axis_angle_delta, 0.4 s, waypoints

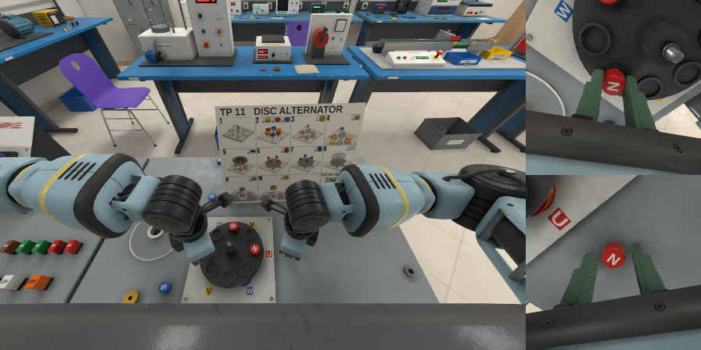R 353 -78 24, 0 0 -100, 92 -38 0, 39. L 334 141 62, 0 0 -100, -87 -50 0, 23. Base. Head 0 50. Camera 186 0 518, 64 0 -77, 0 -100 0

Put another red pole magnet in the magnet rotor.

right position: 0.0 0.0 -0.4; rotation: 0.44 -0.88 0.19 0.1
left position: 0.0 0.0 -0.5; rotation: 0.49 -0.80 -0.36 0.1; gripper: 1.4
